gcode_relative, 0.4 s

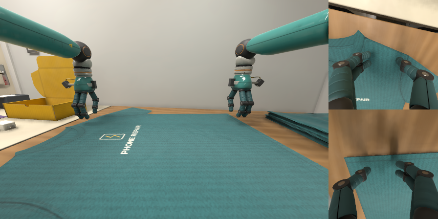R 667 -305 49, 0 0 -100, -100 0 0, 56, tips 0 -37 146, 12 36 147, -12 36 147. L 665 315 41, -1 1 -100, 100 0 -1, 55, tips 0 37 145, 12 -35 147, -12 -35 147. Base. Head 0 15. Camera 192 0 183, 97 0 -26, 0 -100 0

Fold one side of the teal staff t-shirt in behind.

T1 G91 G1 X0.0 Y0.1 Z-16.9 A0.0 B0.0 C0.0 S56.1
T2 G91 G1 X0.0 Y-1.7 Z-17.1 A0.0 B0.0 C0.0 S55.9
